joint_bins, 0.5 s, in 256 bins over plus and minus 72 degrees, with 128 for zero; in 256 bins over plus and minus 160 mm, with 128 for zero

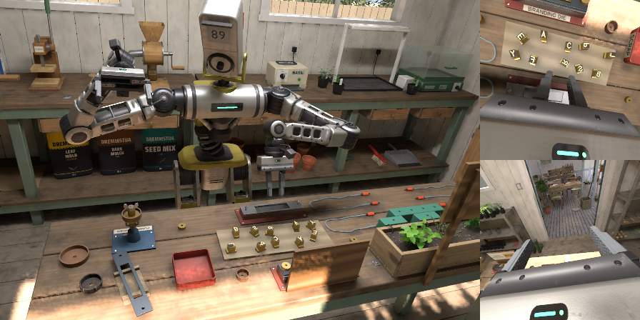R joints 33 71 32 139 -108 90 32, 367 -346 1296, 98 2 -21, 4 -100 8, 110. L joints 77 39 -78 132 -119 98 86, 385 108 970, 41 -2 -91, -4 -100 0, 30. Torso joints 412. Base. Camera 1263 -334 1616, -83 29 -48, 28 96 9

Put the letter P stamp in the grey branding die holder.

128 128 128 128 128 128 128 255 128 92 99 92 83 126 160 70 129 128 128 128
